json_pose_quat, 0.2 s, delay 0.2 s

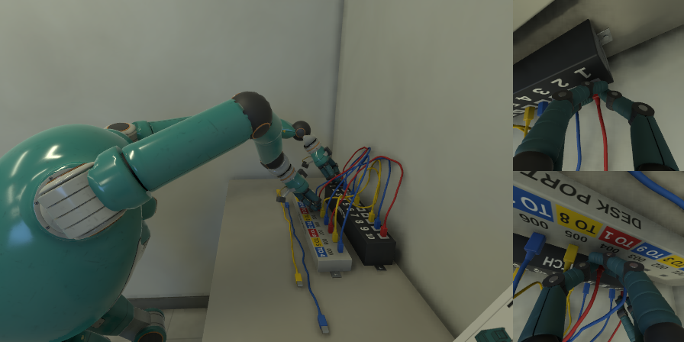R 670 20 58, 65 -8 -76, -12 97 -20, 0, tips 0 -8 143, 12 -5 141, -12 14 146. L 819 121 94, 57 -28 -77, 65 73 21, 0, tips 0 7 143, 12 5 141, -12 -14 147. Base. Camera 226 -723 479, 29 90 -33, 95 -31 -1
{"right": {"position": [0.670, 0.020, 0.058], "rotation": [0.341, -0.090, 0.933, -0.076], "gripper": 0.000, "thumb": [0.000, -0.008, 0.143], "index": [0.012, -0.005, 0.141], "middle": [-0.012, 0.014, 0.146]}, "left": {"position": [0.819, 0.121, 0.094], "rotation": [0.336, 0.365, 0.868, -0.019], "gripper": 0.000, "thumb": [0.000, 0.007, 0.143], "index": [0.012, 0.005, 0.141], "middle": [-0.012, -0.014, 0.147]}, "base": [0.000, 0.000, 0.000]}

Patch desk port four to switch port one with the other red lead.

{"right": {"position": [0.668, 0.021, 0.056], "rotation": [0.331, -0.091, 0.936, -0.077], "thumb": [0.000, 0.021, 0.125], "index": [0.012, -0.019, 0.132], "middle": [-0.012, -0.014, 0.132]}, "left": {"position": [0.820, 0.120, 0.092], "rotation": [0.326, 0.368, 0.871, -0.017], "thumb": [0.000, -0.021, 0.124], "index": [0.012, 0.017, 0.133], "middle": [-0.012, 0.016, 0.132]}}
